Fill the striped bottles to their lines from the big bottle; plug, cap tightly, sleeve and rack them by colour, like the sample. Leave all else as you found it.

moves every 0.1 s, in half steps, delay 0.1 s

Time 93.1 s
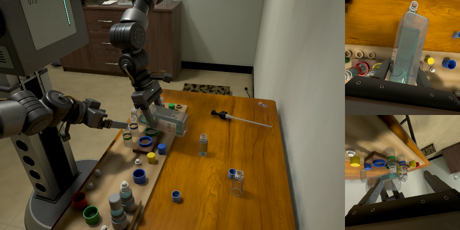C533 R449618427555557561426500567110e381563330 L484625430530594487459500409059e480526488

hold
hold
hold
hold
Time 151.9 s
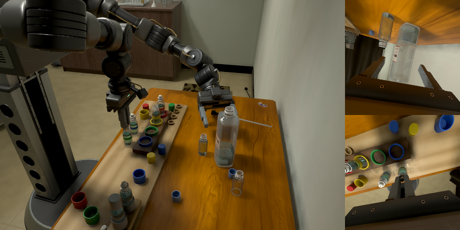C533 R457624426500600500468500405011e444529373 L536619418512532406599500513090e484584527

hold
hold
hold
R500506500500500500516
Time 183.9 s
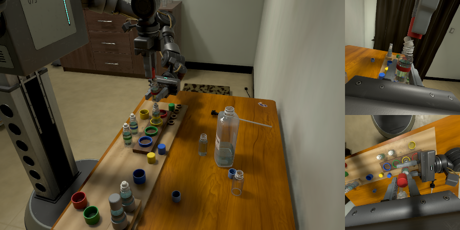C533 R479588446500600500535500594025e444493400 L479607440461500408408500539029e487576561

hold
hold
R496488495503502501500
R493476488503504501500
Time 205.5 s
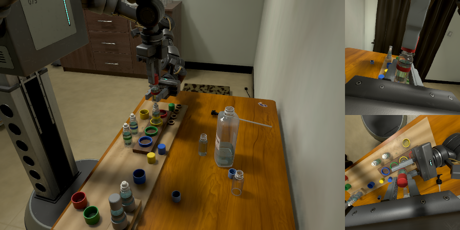C533 R482594447500600500561500580025e447500401 L479607440461495408408500539029e486579561

R499504498500616500500
R500504500500618500500
R500504500498620501500e503506501
R500504500498620501500
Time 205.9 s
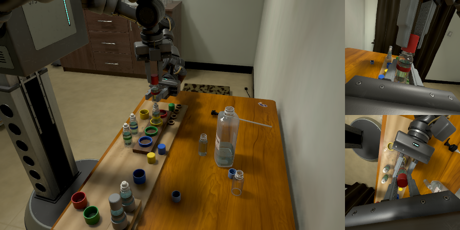C533 R482594447500600501599500512025e449505399 L479607440461495408408500539029e486579561

R500502500497618499500e501500502
R499504498499618498500e500500500
R499504498500618500500
R499502498500618500500e501500502
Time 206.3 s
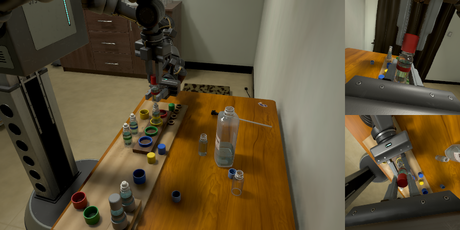C533 R482595447500600501577501436025e449505399 L479607440461495408408500539029e485579561

R500502500498618501500e500496504
R500502500498620501500e498492507
R500502500498620501500
R499502498498618501500e501500502
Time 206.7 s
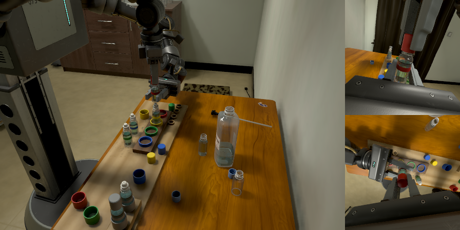C533 R482595447500600501517501401025e449505399 L479607440461494408408500539029e485579561

R499504498498620501500e501500502
R499502498498618501500e499496503
R500502500498620501500e501502502
R500502500498618501500e502504499
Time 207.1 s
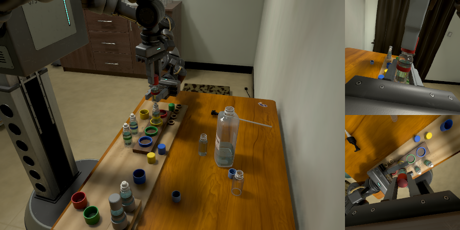C533 R482595447500600501432500427025e449505399 L479607440461495408408499539029e485579561

R499502498500618500500e500500500
R499502498500620500500e500500500
R499502498500620500500e499496503
R500500500498620501500
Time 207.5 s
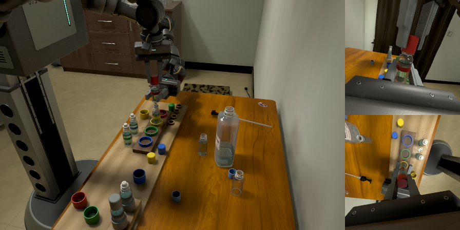C533 R482595447500600501401500489025e449505399 L479607440461495408408500539029e486579561

R500502500498618501500e501500502
R500502500500618500500e500500500
R499500498500618500500e498496501
R499500498500616500500e499500498
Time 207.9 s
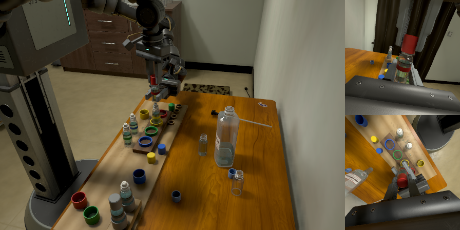C533 R482595447500600500431500573025e449505399 L479607440461495408408500539029e486579561

R499500498500604500500
R500500500500586500500
R500502500500552500500
hold
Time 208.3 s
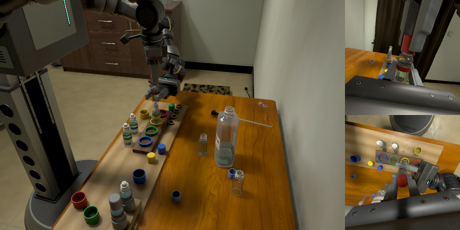C533 R482595447500600500485500599025e449506399 L479607440461495408408500539029e486579561

hold
hold
R500500500500500500510
hold
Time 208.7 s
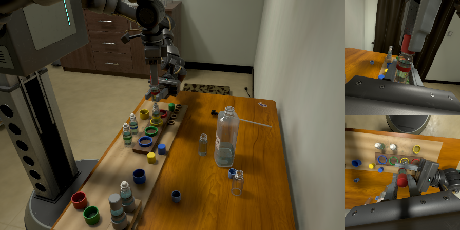C533 R482595447500600500495500600025e449507398 L479607440461495408408500539029e486579561

hold
hold
hold
hold
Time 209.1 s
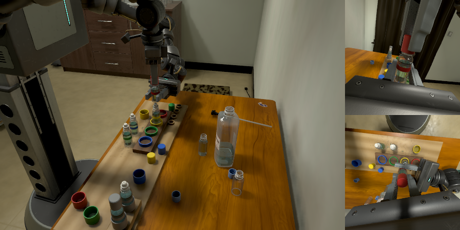C533 R482595447500600500495500600025e449507398 L479607440461495408408500539029e486579561

hold
hold
R498500501500482500500
R498500501500450500500
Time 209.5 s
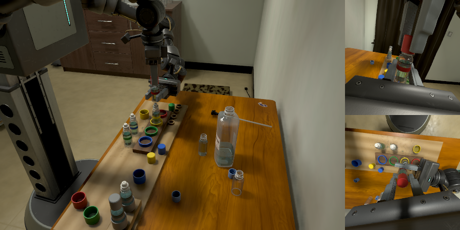C533 R482595447500600500494500600035e449507398 L479607440461495408408500539029e486579561

R500500500500420500500e495478508
R500498500500402500500
R500498500499392498500
R498500501500388500500
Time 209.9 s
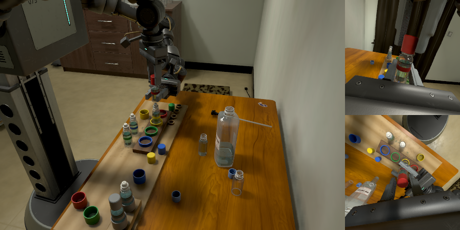C533 R482595447500600500442500581035e449504400 L479607440461495408408500539029e486579561

R500500500500388500500e492474512
R499500498500390500500
R499500498500388500500
R498500501500388500500e490476514
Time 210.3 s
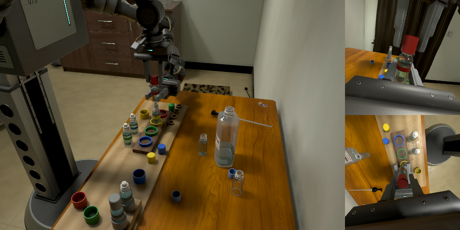C533 R482595447500600500401500517035e447499402 L479607440461495408408500539029e486579561

R500500500500390500500
R500498500500390500500
R500498500502390499500e491476516
R500500500502388499500
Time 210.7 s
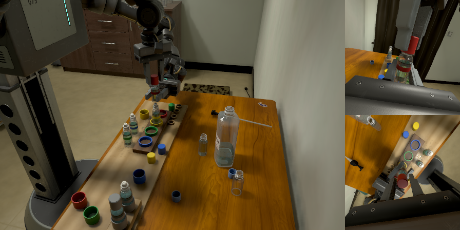C533 R482595447500600500417500444035e445495405 L479607440461495408408500539029e486579561

R500500500500388500500
R500500500500388500500
R500500500500388500500e496492508
R500500500500390500500e500502496
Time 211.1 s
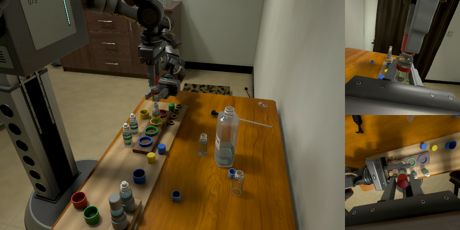C533 R482595447500600500471500404035e444491409 L479607440461495408408500539029e486579561

R500500500502390499500
R499500498502390499500e499500496
R499500498500388500500
R498500501500388500500e501502497
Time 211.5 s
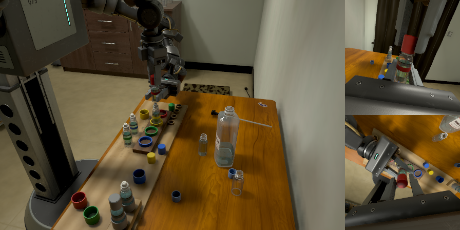C533 R482595447500600500554501416035e444490409 L479607440461495408408500539029e486579561

R501498502499388498500
R500500500500390500500e502504495
R500500500500396500500
R500500500500410500500e500500500
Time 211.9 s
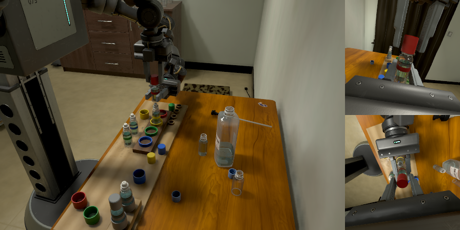C533 R482595447500600500598500478035e444490409 L479607440461495408408500539029e486579561

R500500500500436500475
R498500501500468500500
hold
hold
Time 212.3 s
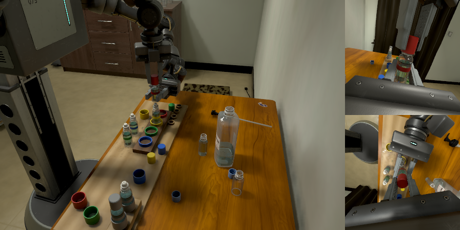C533 R482595447500600500599500515026e443490410 L479607440461495408408500539029e486579561

R500500500500518500500
R500500500500550500500
R500500500500580500500
R499500498500598500500
